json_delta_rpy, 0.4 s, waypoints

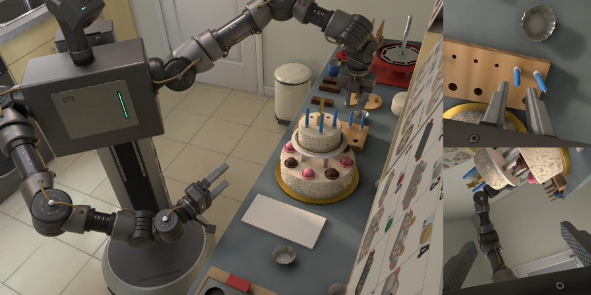R 364 320 961, -48 86 18, -36 0 -93, 110. L 183 809 965, 0 0 -100, 65 76 0, 23. Base. Camera 1135 226 1758, -74 10 -66, 22 97 -10

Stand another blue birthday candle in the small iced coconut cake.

{"right": {"position": {"x": 0.0, "y": 0.2, "z": -0.1}}, "left": {"position": {"x": 0.4, "y": 0.7, "z": -43.3}}, "base": {"forward": 0.0, "left": -0.1, "turn_left": 0.0}}
